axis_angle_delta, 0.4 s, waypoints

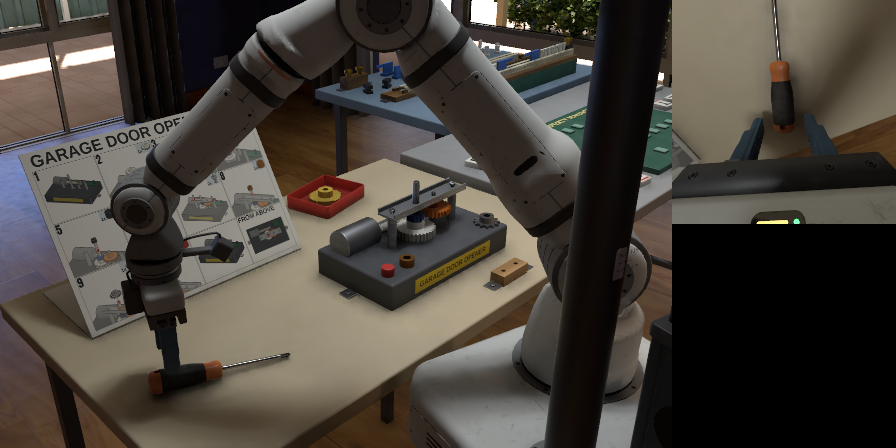R 341 469 62, 0 1 -100, -99 10 0, 50. Base. Camera -491 636 645, 80 -41 -44, -47 -88 -3

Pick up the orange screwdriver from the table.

position: 0.1 0.0 -4.7; rotation: -0.55 0.60 -0.59 0.1
